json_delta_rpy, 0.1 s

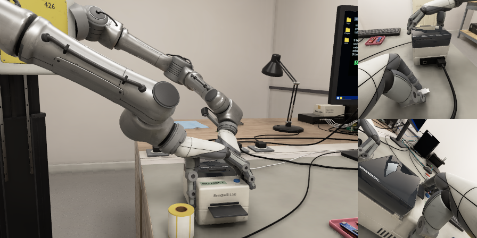R 732 44 813, 25 17 -95, 66 69 29, 104, tips 8 -12 132, 24 119 132, 5 113 134, -12 115 131. L 612 237 770, -29 -43 -85, -83 56 0, 3, tips 16 -34 136, 17 -59 136, 7 -47 80, -11 -44 71. Camera 979 -478 1063, -56 82 -16, 83 56 1

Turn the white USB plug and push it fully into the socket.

{"right": {"position": {"x": 0.0, "y": 0.1, "z": 0.0}, "grip": 0.93}, "left": {"grip": 0.00, "thumb": {"thumb_x": 2.0, "thumb_y": -15.8, "thumb_z": -8.0}, "index": {"index_x": 3.3, "index_y": 14.9, "index_z": -8.9}, "middle": {"middle_x": 0.0, "middle_y": 0.0, "middle_z": -2.3}, "ring": {"ring_x": 0.0, "ring_y": 0.2, "ring_z": -1.8}}}
